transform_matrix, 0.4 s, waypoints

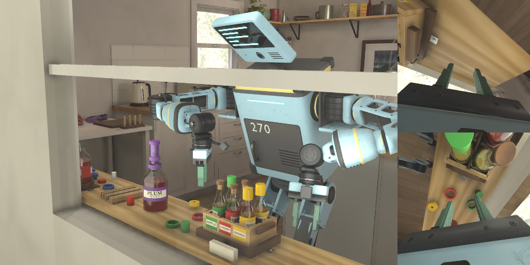R 430 -59 172, 0 1 -100, 82 57 0, 48. L 384 329 110, 29 11 -95, -33 94 0, 48. Base. Camera 1442 936 599, -70 -70 -18, -71 71 0
right matrix: -0.566 0.825 -0.003 0.430 0.825 0.566 0.009 -0.059 0.009 0.002 -1.000 0.172; gripper: 0.048
left matrix: -0.896 -0.334 0.292 0.384 -0.317 0.942 0.106 0.329 -0.311 0.002 -0.951 0.110; gripper: 0.048
base: 0.000 0.000 0.000

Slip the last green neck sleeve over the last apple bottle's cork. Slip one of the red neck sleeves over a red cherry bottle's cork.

right matrix: -0.565 0.825 -0.004 0.431 0.825 0.565 0.011 -0.060 0.011 0.003 -1.000 0.172
left matrix: -0.896 -0.335 0.292 0.384 -0.317 0.942 0.108 0.328 -0.311 0.005 -0.950 0.110
base: 0.001 -0.033 0.000
